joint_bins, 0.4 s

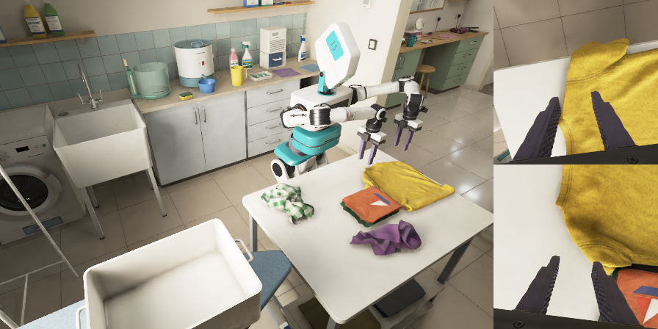R joints 117 19 -103 102 -66 82 -6, 401 -38 127, 2 -1 -100, 99 -10 2, 47. L joints 111 49 -98 107 -75 93 -41, 434 221 127, 1 1 -100, 99 -15 1, 46. Torso joints 260. Base. Camera 1045 -1205 952, -68 46 -57, 58 82 -3

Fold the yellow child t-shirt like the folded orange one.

129 128 128 130 129 128 133 94 128 128 128 128 130 129 132 91 128 128 128 128
